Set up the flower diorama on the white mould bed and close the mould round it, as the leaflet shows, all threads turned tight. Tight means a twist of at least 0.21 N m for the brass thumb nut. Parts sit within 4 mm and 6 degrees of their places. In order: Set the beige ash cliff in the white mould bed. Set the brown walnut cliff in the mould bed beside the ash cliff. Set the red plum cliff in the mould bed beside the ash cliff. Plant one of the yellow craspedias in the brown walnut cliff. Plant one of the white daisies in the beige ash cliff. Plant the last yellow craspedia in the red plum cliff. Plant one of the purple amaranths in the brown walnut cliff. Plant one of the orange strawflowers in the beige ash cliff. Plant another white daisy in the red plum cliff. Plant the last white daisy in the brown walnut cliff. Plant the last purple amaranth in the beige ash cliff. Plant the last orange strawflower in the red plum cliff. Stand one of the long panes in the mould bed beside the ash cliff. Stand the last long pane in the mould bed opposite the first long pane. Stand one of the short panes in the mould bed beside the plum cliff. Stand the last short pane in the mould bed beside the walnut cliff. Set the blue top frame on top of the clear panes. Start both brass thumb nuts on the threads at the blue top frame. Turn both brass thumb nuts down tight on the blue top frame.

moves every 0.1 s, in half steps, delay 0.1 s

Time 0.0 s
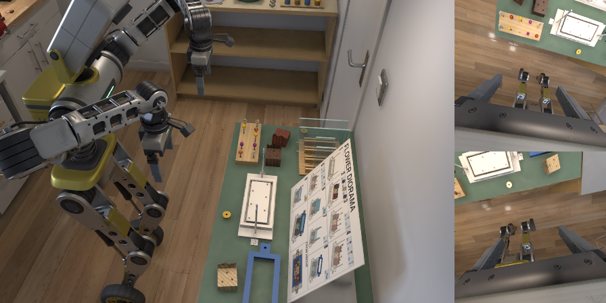C545 R453685425500600500487500401110e398626379 L477680509500600500488500401110e454636577

hold
R500494500 L500494500
R500480500e500482500 L500480500e500482500
R500464500e500464500 L500464500e500464500
R500456500e500456500 L500456500e500456500
R500458500e500458500 L500458500e500458500
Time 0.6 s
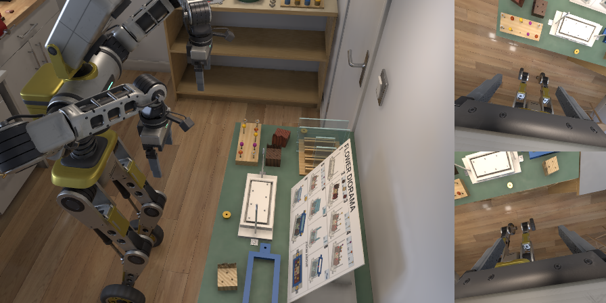C545 R453678425500600500487500401110e398620379 L477673510500600500488500401110e454630577

R500468500e502462499 L500468500e501462502
R500484500 L500484500
hold
hold
hold
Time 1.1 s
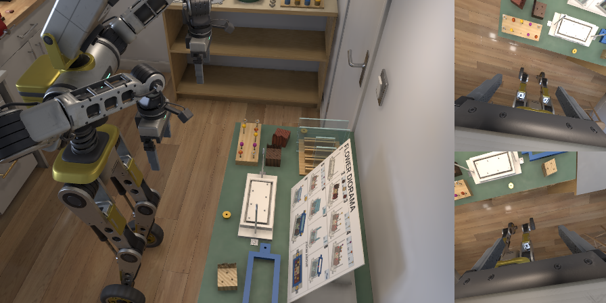C545 R453674425500600500487500401110e398615378 L477669510500600500488500401110e454625577

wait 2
R499500498
R499500493500504500500
R499498486502506499500
R499496476502510496500e480506491
R496498470502514496500e471506490
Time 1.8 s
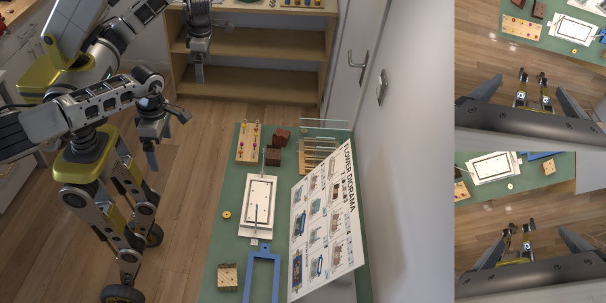C545 R453673423501600501484501401110e396616377 L477669510500600500488500401110e454625577

R494498464502516496500e468512485
R492498458505520496500e464520480
R491500453505522496500e460524478
R487504452506522495500e457530478
R486508453509524495500e456538476
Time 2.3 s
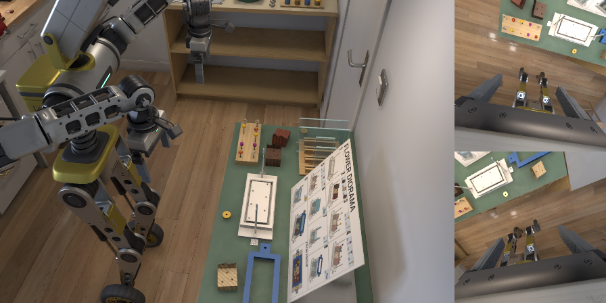C545 R451673412506600504467506406110e385622372 L477669510500600500488500401110e454625577

R485512456510524497500e459544477
R485518458513522497500e461552477
R484524467516522498500e464560477
R487530477517520499500e474568477
R492536486518516501500e484570480
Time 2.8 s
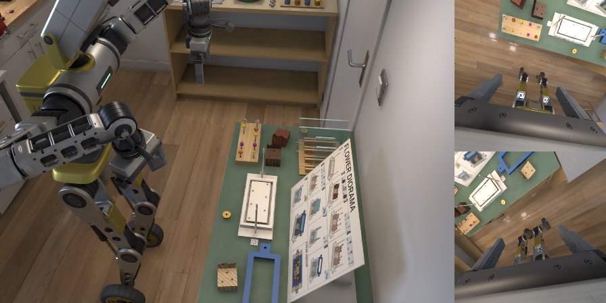C545 R447678401511598515448519417110e375638365 L477669510500600500488500401110e454625577

R496540498518512504500 L500500500
R500540510518506504500e506574485
R505540522518502504500e520580487
R512540534517498502500e529578492
R516538546515494503500e540570496 Le498498501
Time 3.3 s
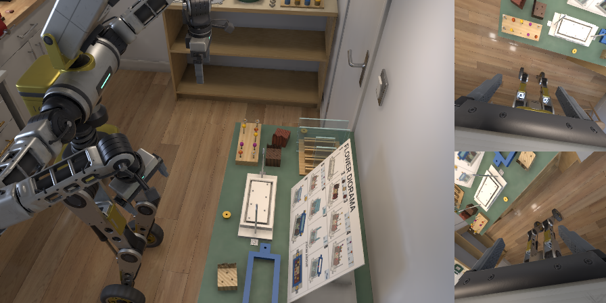C545 R447689404510594532442532425110e378659361 L477669509500600500488500401110e454625577

R518532555511490504500e557562501
R521526565508486504500e568554505
R521522568505482503500e571542510
R519516569500480503500e578530515
R516512569496478501500e576516516
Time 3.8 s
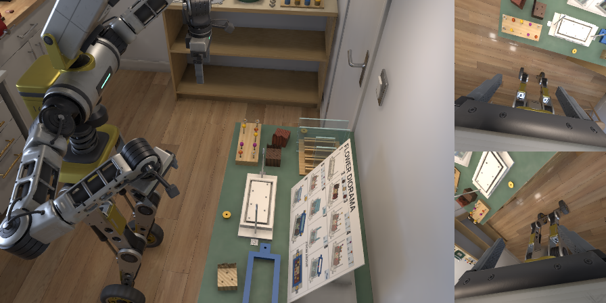C545 R452696420502592540450536421110e396672363 L477668509500600500488500401110e454625577

R514508566492478499500e579508522
R513506561489478499500e578496525
R509504557486478498500e570486524
R506502549482480496500e568480528
R505502542481482495500e560474527
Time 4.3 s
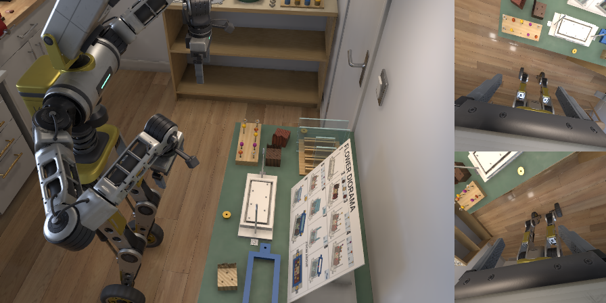C545 R456698437495595530468527409110e417670370 L477668509500600500488500401110e454625577

R505502535481484495500e552470527
R504500528481486495500e547468527 Le500502500
R503500523481488495500e541468523
R504500518483490495500e533468522
R504498512485490494500e526474520
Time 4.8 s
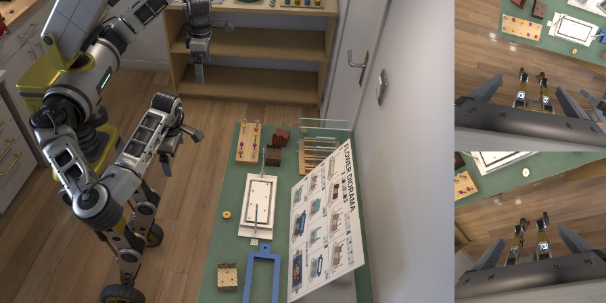C545 R457699445497599510482510402110e429662377 L477669510500600500488500401110e454626577

R502498509486492496500e521476517
R502500506490496497500e514484512
R502500503493498498500
R501500502496498498500
hold
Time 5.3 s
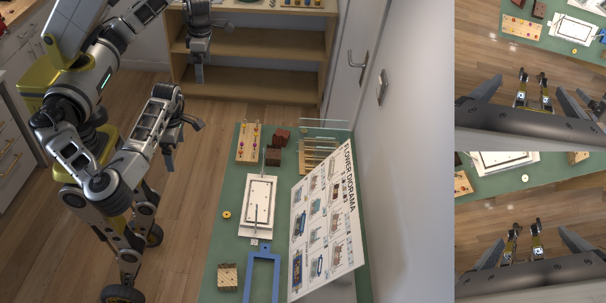C545 R457698447500600500487500401110e433658380 L477669510500600500488500401110e454625577

hold
B500500499
B500500492
B500500479
R499500498 B500500464
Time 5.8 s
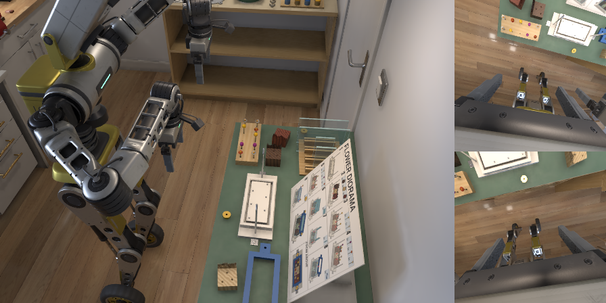C545 R456698445500600500485500401110e430658379 L477669507500600500485500401110e456625575

L500500497 B500500451
B500500441
R499500498 B500500433
L499500498 B500500429
B500500428
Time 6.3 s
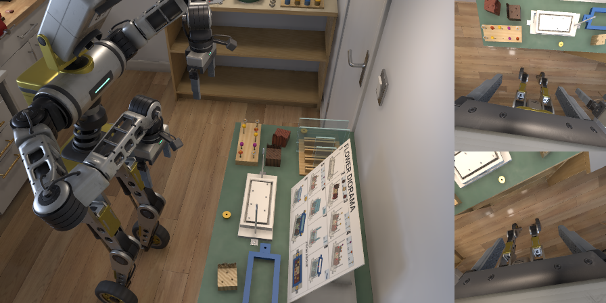C545 R443698428500600500463500407110e402658370 L478669483500600500463500407110e473625555

B500500431
B500500438
B500500447
B500500459
R501500502 L501500502 B500500472
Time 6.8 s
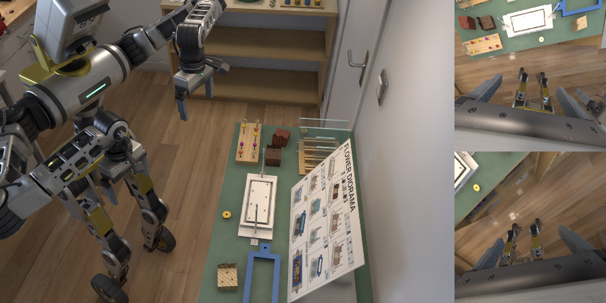C545 R427698415500600500443500418110e375658367 L473669461500600500443500418110e484625532

B500500488
L502500503 B506500504
B519500521
R504502499 B534501536
R509502498 L506504498 B546502549
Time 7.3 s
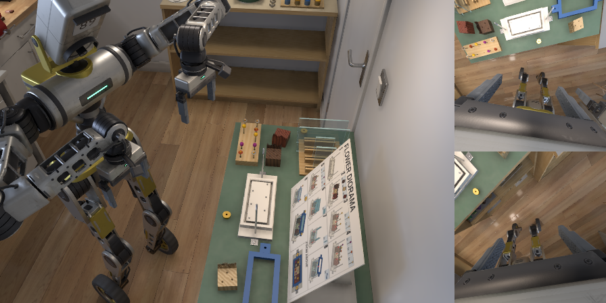C545 R436698413500600500446500416110e386658363 L480668461501600500446500416110e489625532

B554503558
B558503561
L501500502 B556503559
B549503553
B539502542
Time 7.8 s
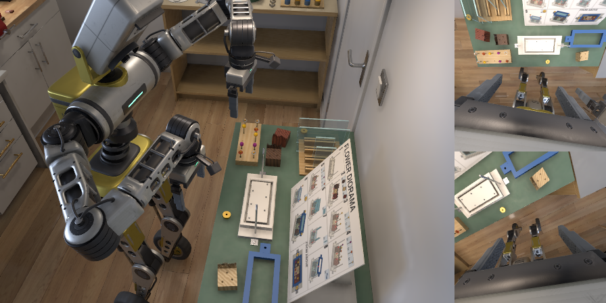C545 R479698413500600500466500406110e440658354 L511669470500600500466500406110e503625541

B525501527
L496498498 B510500511
R493500498
hold
R500500500
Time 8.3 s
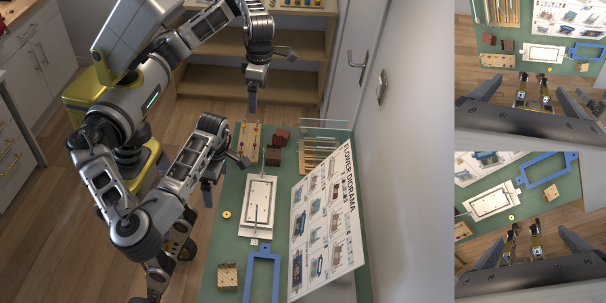C545 R487698414500600500470500404110e451658353 L517668473500600500470500404110e506625543

hold
hold
hold
R502500480500496500470 L505500519
R509500457500494500500 L512500541
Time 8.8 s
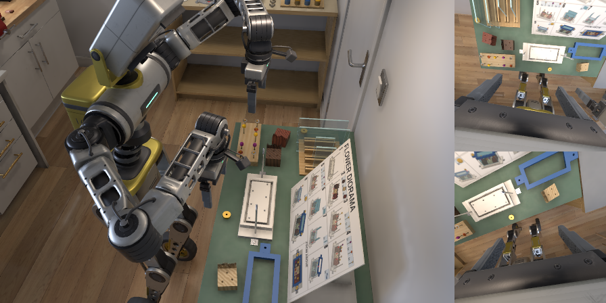C545 R487698413500600500472500404105e450658352 L518669474500600500470500404110e506625545

R513500433500490500500 L519500569
R517502415500486500500 L524500588
R521516404500482500500 L527500601e470526578
R519536405499480498500 L528502606e464528577
R514566425499482498500 L530512606e465536571
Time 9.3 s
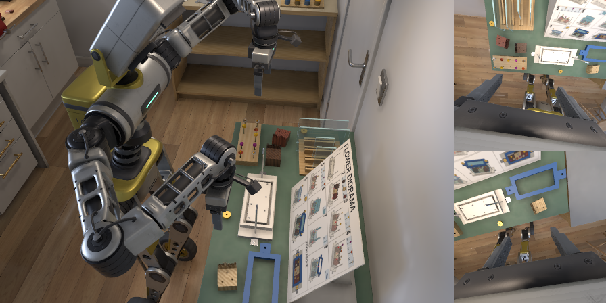C545 R492702390500600501485501401080e437662346 L524669498500600499471499404110e499633564

R510592451498486501500 L527526601
R505606478498488501500 L521548578
R502610493499490498500 L515562552
R500612500499492498500 L507554525
R498610501500492500500 L503536508
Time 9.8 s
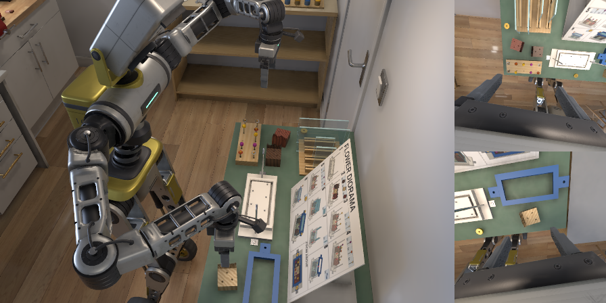C545 R494730383500600500496500400080e433671345 L529681516500600499470500404110e493643576

R501598502502492499500e505528506 L500520500
R500584500500494497500
R500560500499496498500 L500500500
R498540501500496500500
R500520500
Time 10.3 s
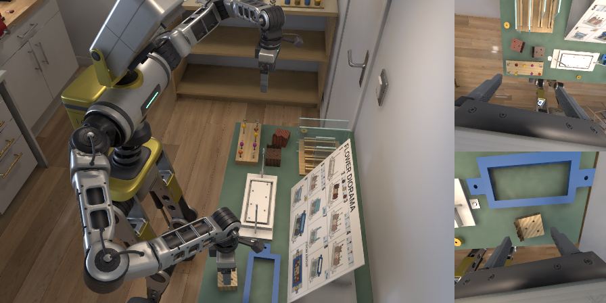C545 R493750384500600500502500400080e434678347 L529683516500600500471500404110e493645577

hold
hold
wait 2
R500516500
R498532501
R498542501
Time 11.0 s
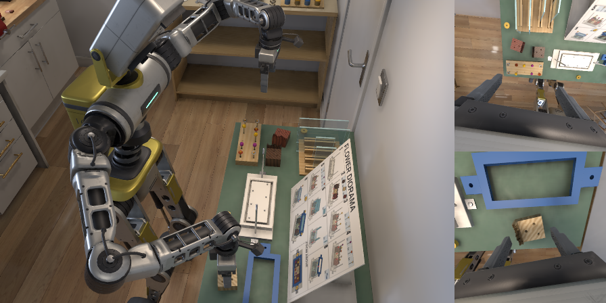C545 R493755384500600500502500400080e434680347 L529683516500600500471500404110e493644577

R501542502
R500538500
R500530500
R500518500
hold
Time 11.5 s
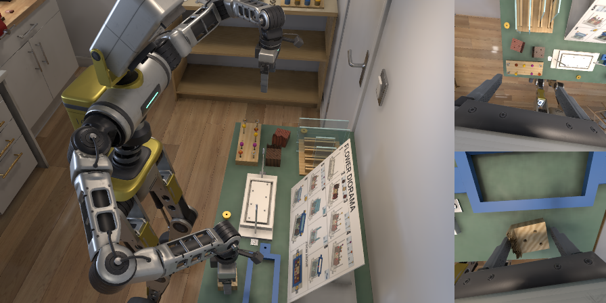C545 R493763384500600500502500400080e435684349 L529683516500600500471500404110e493644577

hold
R500500500500500500470
hold
hold
hold
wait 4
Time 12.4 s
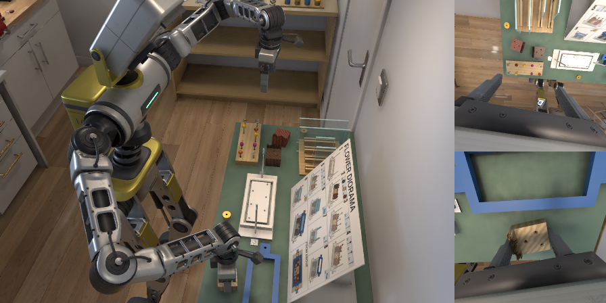C545 R493764384500600500502500400066e435684349 L529683516500600500471500404110e493644577

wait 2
R500478500500502500500
R498454504500508500500
R497436522500526500500
R496434547500544500500e513484500
R492456577498556501500e533500512
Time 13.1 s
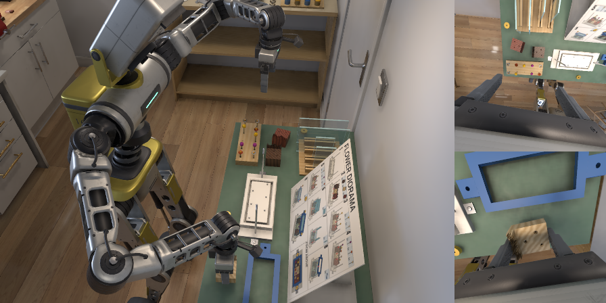C545 R493751389501600500483500401066e435680348 L529683516500600500471500404110e493644577

R488484604498564501500e548520526
R488500617500568500500e557532536
R491502617502568499500
R500500615502570499500
R514498611500572500500
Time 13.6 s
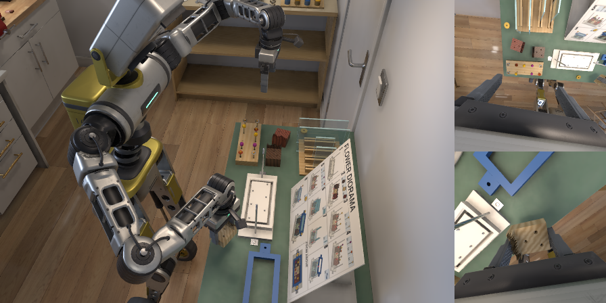C545 R491749419501600500429500430066e451689359 L529683516500600500471500404110e493644577

R546500596501572502500
R576500583502570499500e570520582
R590500574502568499500
R592500570500568497500
R585502565500564497500
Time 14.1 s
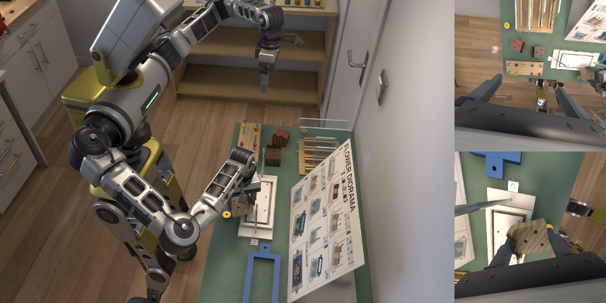C545 R510750442500600500401500488066e469695382 L529683516500600500471500404110e493645577

R573504557502554499500
R547514534500534500500
R523524513499514498500
R508518501500504497500
hold
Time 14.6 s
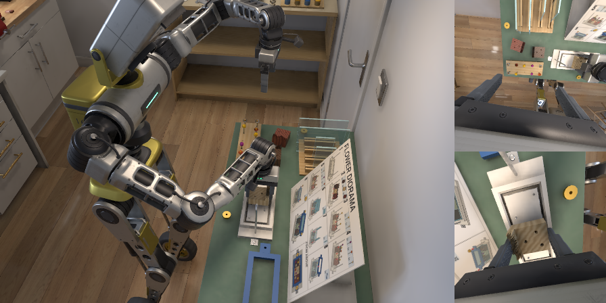C545 R520753451500600500401500516066e474697395 L529683516500600500471500404110e493645577

hold
hold
R500500500
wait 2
R500506500
R498512501
R498514501
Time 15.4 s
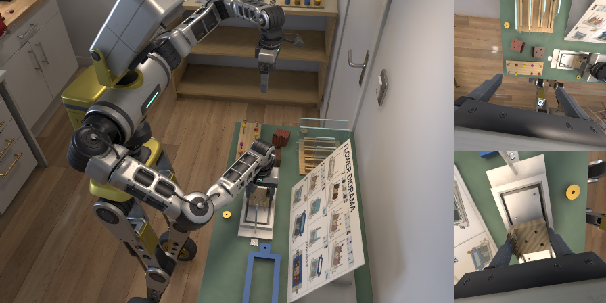C545 R520755450500600500401500516066e473697395 L529683516500600500471500404110e493645577

R500512503
R500510500
R500510500
hold
hold
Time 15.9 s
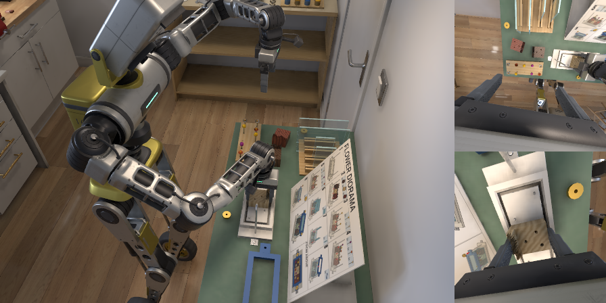C545 R520757451501600500401501516066e473698396 L529683516500600500471500404110e493644577

hold
hold
hold
R500500500
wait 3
R500500500500500500512
hold
hold
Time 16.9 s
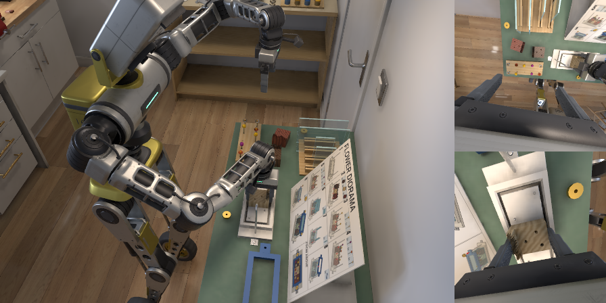C545 R520757451501600500401501516078e473698396 L529683516500600500471500404110e493645577

hold
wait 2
R500480500 L505500493500484500470
R499458498 L509502485500462500500
R499430498 L514504479501440502500
R500410500 L517506474501424502500
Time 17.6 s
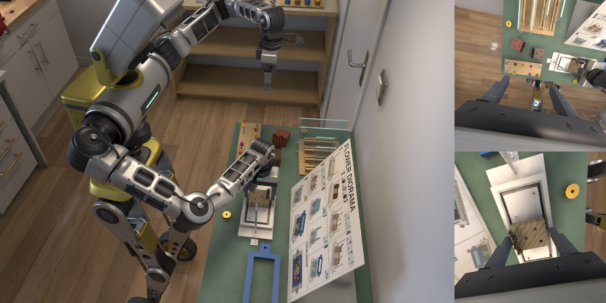C545 R520750451500600500401500516078e474695394 L530684514500600500489500401080e495643574

R501392502498500501500e522452495 L519512472500416500500e517486476
R499384498e522444495 L517518474500410500500e514488479
R493382485e516446485 L515524478500408500500e514492482
R484392464e506434459 L514534479502408499500
R471422434e489416422 L514548482500408497500
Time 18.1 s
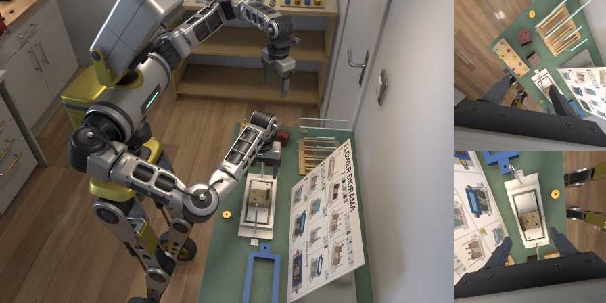C545 R519720448501600500401501516078e479680390 L535689507499600500566501425080e499641568

R458452408e465426398 L510562484499408498500
R451478393e445452395 L505576491500408500500
R449494390e429472398 L502582496502408499500
R447502389e419490408 L500586500500408500500
R447502389e411498417 L498588501499408498500
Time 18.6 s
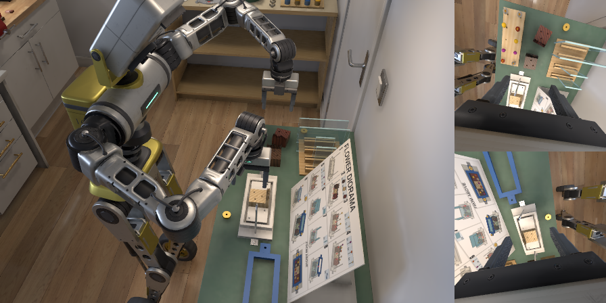C545 R507710422501600499401501516078e463668363 L537708504499600501600501501080e502645567

R449504387e405498425 L498588501500408497500
R449502387e398498433 L500588500500408500500
R447502389e393496442 L500588500500408500500
R449502390e396492455 L500586500500410500500
R452500398e401488466 L500580500500416497500
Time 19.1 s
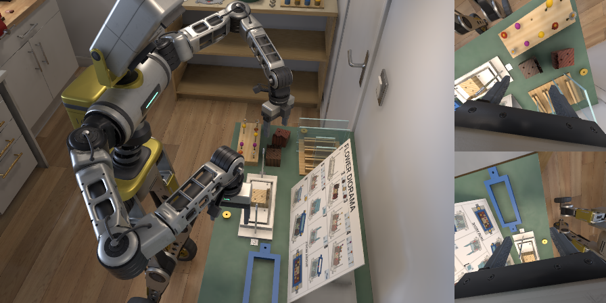C545 R493711392501600500401501516078e435667345 L537732505499600500564500577080e506653564

R459500410 L500572500502424499500
R469500432 L500554500500442500500
R479500458 L500534500499464498500
R491500479 L500516500499482498500
R498500494
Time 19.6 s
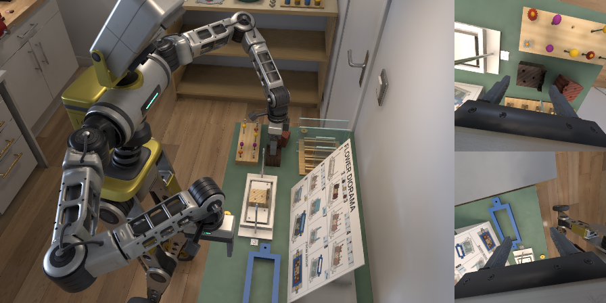C545 R485711373500600500401500516078e420665342 L537747505500600500515500599080e508659561

hold
hold
hold
L503516500
L504532502
L501542502
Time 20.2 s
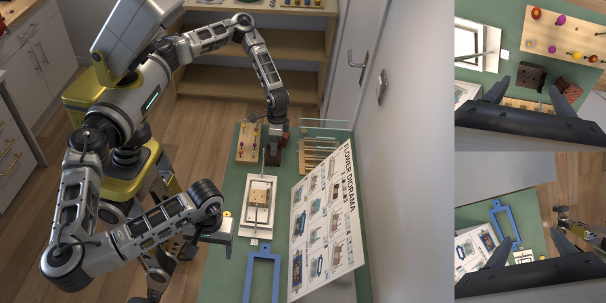C545 R484711373500600499401500516078e420665342 L537750505500600500514500599080e508660560

L500544500
L500540500
L500530500
L500516500
hold
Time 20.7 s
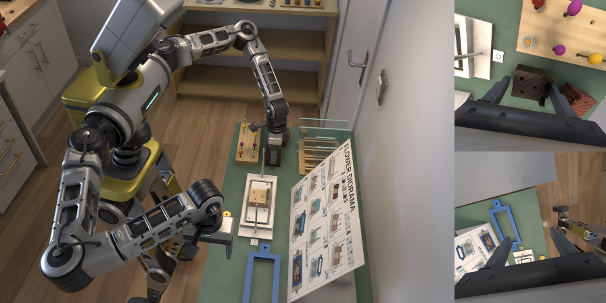C545 R485711373500600499401500516078e420665342 L537759505500600500514500599080e510665558

hold
L500500500500500500470
hold
hold
hold
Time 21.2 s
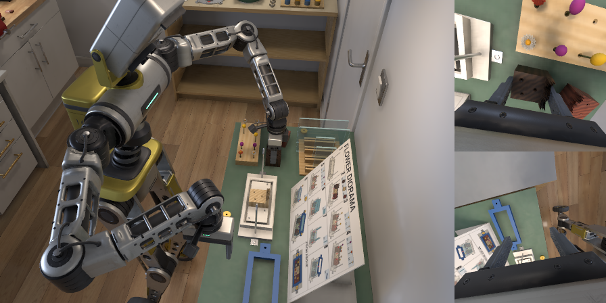C545 R485711373500600499401500516078e420665342 L537760505500600500514500599066e510665558

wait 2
L500478500
L500452500
L502424499e490460516
L500404500
L500390500
